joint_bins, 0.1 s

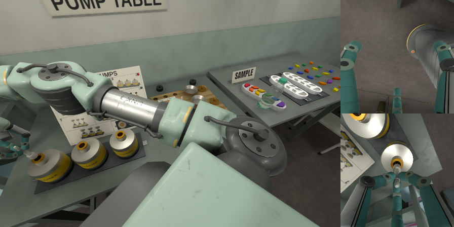R joints 98 -15 -92 38 -120 114 110, 577 116 182, 0 0 -100, 7 100 0, 7, tips 0 -12 146, 10 5 147, -10 6 147. L joints 96 84 -80 135 -122 125 -63, 301 384 188, 0 0 -100, 33 -95 0, 142, tips 0 82 147, 71 -41 147, -71 -41 147. Torso joints 446. Base. Head -50 48. Camera 76 -57 567, 43 -52 -74, -77 -64 0

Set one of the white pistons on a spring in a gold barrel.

128 129 128 130 128 128 129 0 128 128 128 128 128 128 128 128 128 128 128 128 128 128 128 128 255 128 128 128 128 128 128 128 128 128 128 128 128 128 128 128
